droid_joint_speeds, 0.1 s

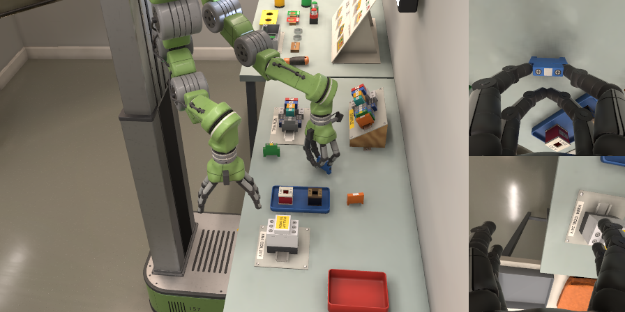R joints 62 -41 89 64 121 147 48, 241 -494 145, 0 0 -100, 98 19 0, 126, tips 18 -74 147, 18 74 147, -18 74 147, -18 -74 147. L joints -45 24 32 38 38 -115 -140, 463 -183 47, 1 0 -100, 73 -69 0, 36, tips 18 26 146, 18 -26 147, -18 -5 146, -18 6 146. Torso joints 791. Base. Camera 487 -1551 1142, -16 77 -62, 99 15 -7

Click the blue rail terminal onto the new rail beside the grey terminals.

[0.00, 0.00, 0.00, 0.00, 0.00, 0.00, 0.00, 0.00, 0.000, 0.000, 0.000, 0.000, 0.000, 0.000, 0.000, 0.000, 0.000, 0.000, 0.000, 0.000, 0.00, 0.00, 0.00, 0.00, 0.00, 0.00, 0.00, 0.87, -0.002, -0.045, -0.031, 0.000, 0.054, -0.046, 0.000, 0.049, -0.056, 0.000, -0.047, -0.055, 0.000, 0.000, 0.000, 0.00]
